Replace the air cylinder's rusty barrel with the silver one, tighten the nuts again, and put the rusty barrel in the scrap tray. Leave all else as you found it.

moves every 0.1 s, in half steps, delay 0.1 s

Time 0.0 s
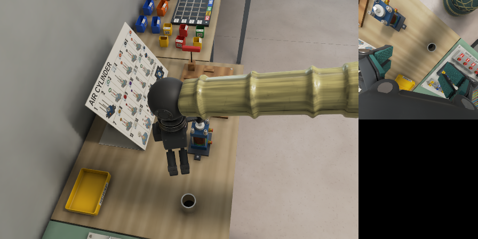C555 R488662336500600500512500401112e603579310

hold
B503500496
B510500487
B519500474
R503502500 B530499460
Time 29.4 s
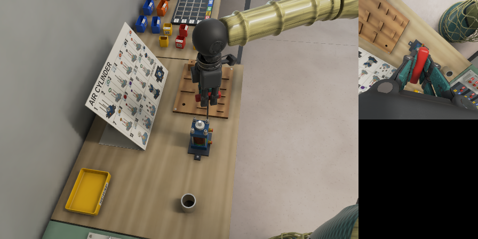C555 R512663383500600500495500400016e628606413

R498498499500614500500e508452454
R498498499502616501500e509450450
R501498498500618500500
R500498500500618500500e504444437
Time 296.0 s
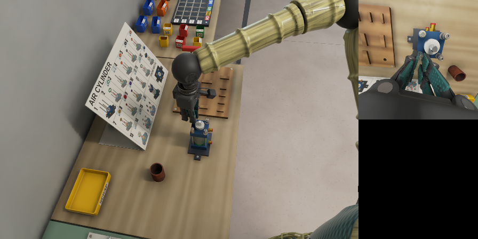C555 R497692387500600500460500409011e611612416

R506502508500572500500e507474480
R508502506501574498500e508472478
R509502505501574498500e506470474
R509502505501574498500e506468471
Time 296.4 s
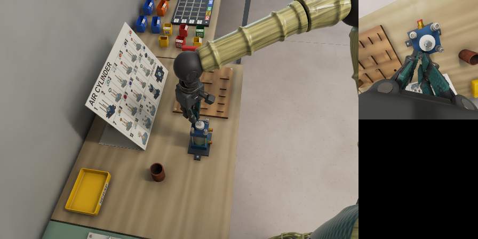C555 R498692388500600499418500442011e613607411

R509502502501574498500e506466468
R509502502501568498500e503466469
R506502500501542498500e500478479
R501502498501516498500
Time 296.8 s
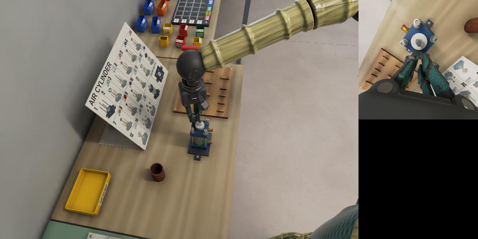C555 R500692389500600500401500489011e614600406

hold
hold
R498502499500498500515
hold
hold
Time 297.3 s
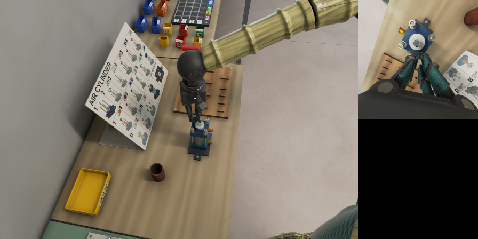C555 R500692389500600500400500492011e614600405

hold
hold
hold
hold
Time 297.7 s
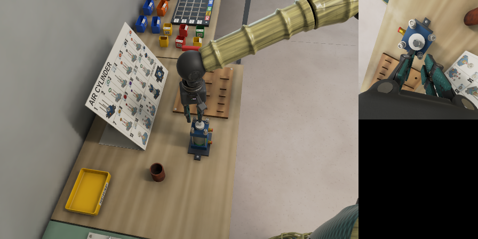C555 R500693389500600500400500492026e614600405

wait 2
R500496500
R500486500
R501476498
R500472497
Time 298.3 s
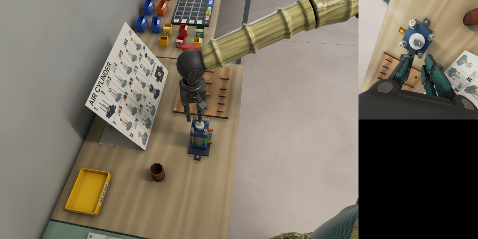C555 R500690389500600500400500492026e615600405

R498472499
R500482500
hold
hold
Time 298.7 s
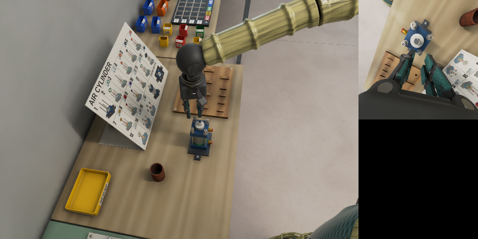C555 R500686389500600500400500492026e616598404

hold
R499484504500498500519e505504504
R500470513500494500500e508504506
R499472541500482500500e511514518
R498484570500470500500e511530533
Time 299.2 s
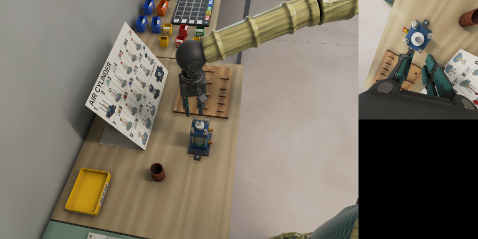C555 R500682391500600500401500488045e617600405

R499496594500462500500e512542544
R499500602500456500500e511546546
R498500604500454500500e506546542
R498500604502454501500e504544538
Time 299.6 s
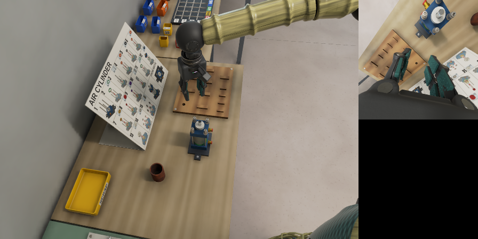C555 R500681411500600499409500460045e619610415

R498500604502454501500e501542535
R500500605502454501500e497542531
R498500604503456500500e492540528
R498500604503456500500
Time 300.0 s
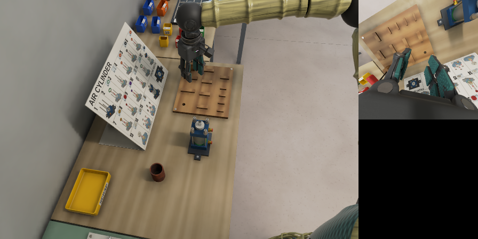C555 R499681434500600499427499431045e619619422

R498500604502454501500
R498500604500454500500
R498500604502454501500e476536519
R498502601503456500500e474538518
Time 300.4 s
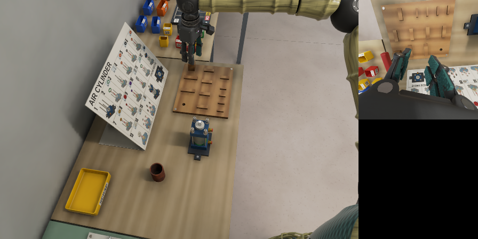C555 R499681457500600499455499411045e615626426

R499512591503460500500
R497522574502466501500
R496530544502478501500
R497532516
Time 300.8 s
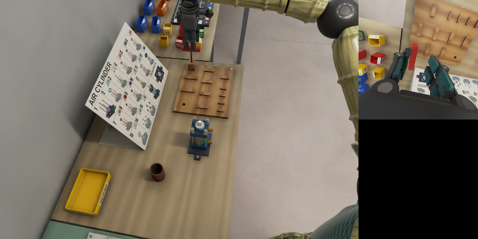C555 R499685476500600499481499402045e610633429

R498522499
hold
R500496497
hold
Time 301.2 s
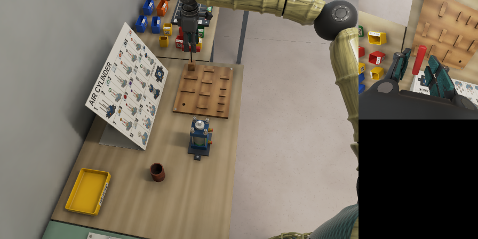C555 R499688476500600500482500402045e610634430

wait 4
R500498497
hold
hold
hold
R498508499500498500500
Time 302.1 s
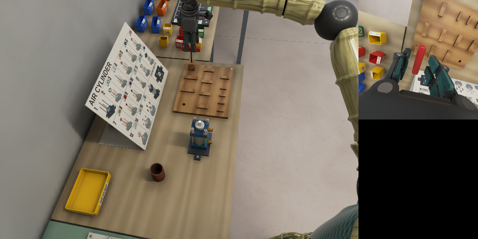C555 R499688476500600500482500402045e610634430

R498520499
R498526499501498498500
R500528497500496500500
R500526497e502516510
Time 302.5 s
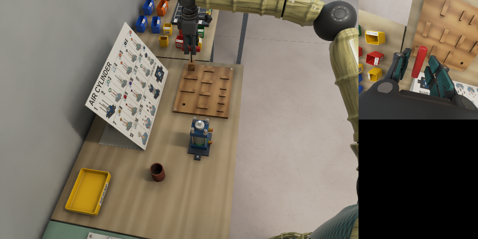C555 R499693476500600500485500401045e610635430

R501522498500498500500
R500514500
hold
hold
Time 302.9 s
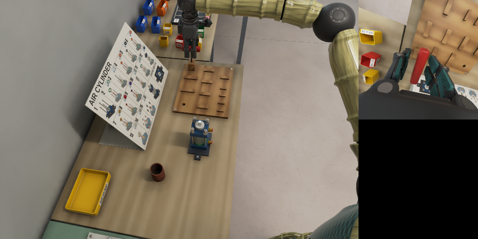C555 R499697476500600500485500401045e610637431

hold
R500498500500500500460
R501498498500500500460
R500498497500500500460
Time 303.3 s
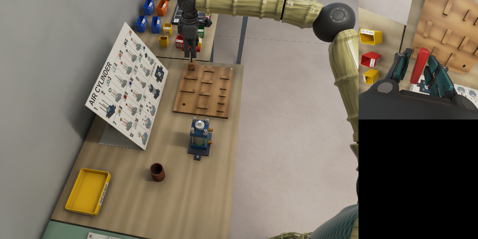C555 R499697476500600500485500401021e611637431

R500498497500500500478
hold
hold
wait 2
R498486499
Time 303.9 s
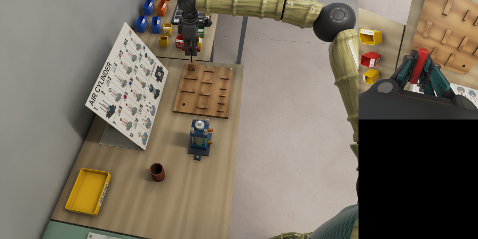C555 R499697476500600500485500401016e611637431

R498470499
R500448497
R501428498e496480489
R501408498e492474485
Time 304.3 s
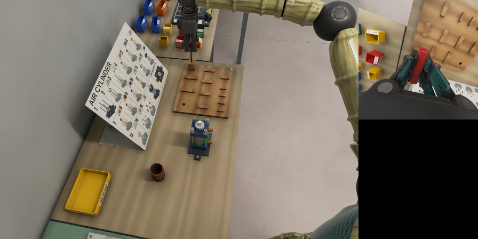C555 R499687476500600500485500401016e610634429

R498398499e487470478
R498392493500496500500e481466476
R500394484501490498500e482466474
R501408459501470498500
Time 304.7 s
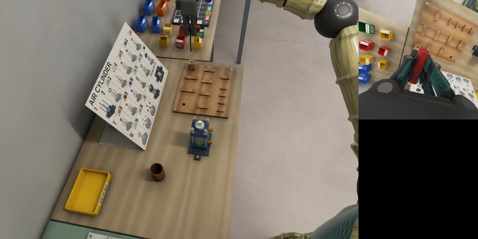C555 R499664475500600500489500401016e607627425

R500430429500448500500
R497460405500430500500
R499484394500420500500e534492503
R498498388500416500500e532502509
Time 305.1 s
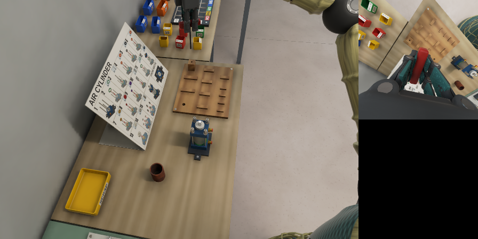C555 R499655456500600501536501407016e612622423

R500502389497416500500e528504508
R500500387497416500500e519502506
R498498385497416500500e512502505
R498500388498414499500e505504504
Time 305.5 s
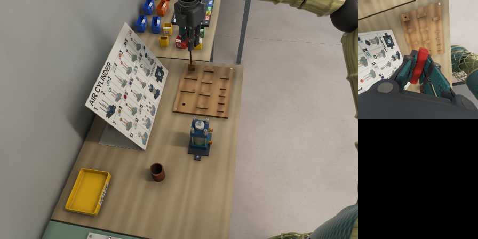C555 R499655432499600501584501446016e617622424

R498502388498414499500e499504502
R498502388497416500500e494504500
R498500385497416500500e490502499
R498498385497414500500e483502499
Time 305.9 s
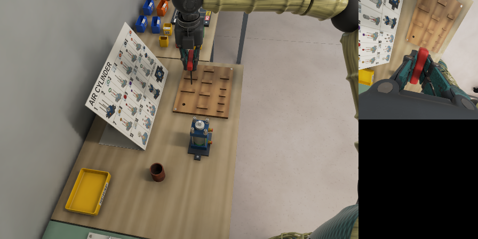C555 R499655409500600501600500506016e616622424

R498500385498414499500e476502498
R497502387498416499500e471502497
R497504390497418500500e468502494
R498512401497426500500e470506495
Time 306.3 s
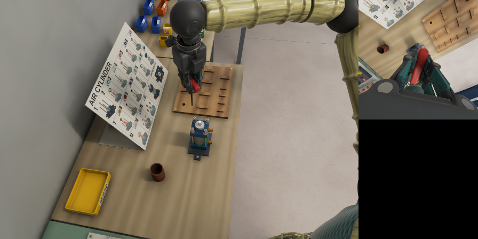C555 R498655385500600501577500564016e610622423

R499524418498438499500e472512499
R499534452498462499500
R500538482
R500528497497498500500
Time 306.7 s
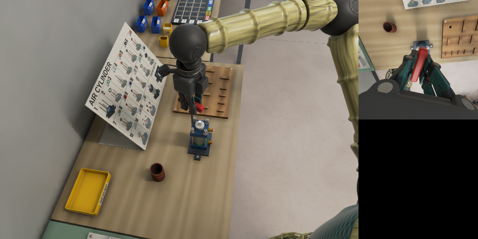C555 R498661374500600501555499584017e606624423

R500512500
hold
R500500497
hold
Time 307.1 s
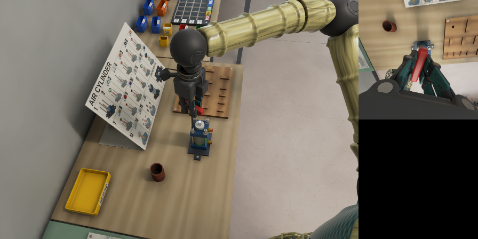C555 R498663373500600500555500584017e606625423

hold
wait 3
R502500501
hold
hold
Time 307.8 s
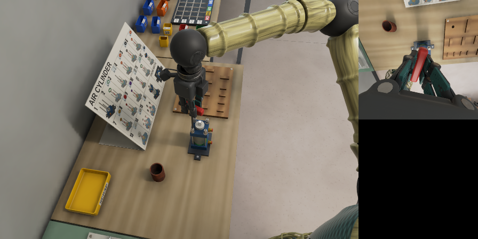C555 R499663374500600500555500584017e607625424

hold
R498498499
hold
R500500497
R500504497
R498508499
R500508500
